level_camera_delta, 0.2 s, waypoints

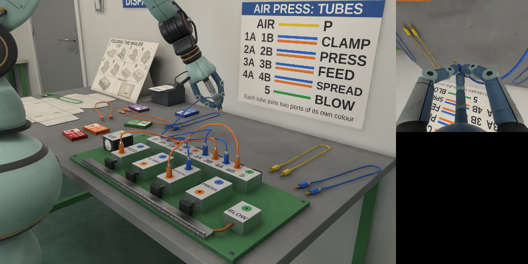R 57 269 1017, 47 88 8, -19 1 98, 8, tips 0 -16 147, 11 1 145, -9 1 144. Base. Camera 406, 0 34 94, 100 0 0

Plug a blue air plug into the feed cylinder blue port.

R492495496513513504492t500500500i486499493m515498492 B500500500
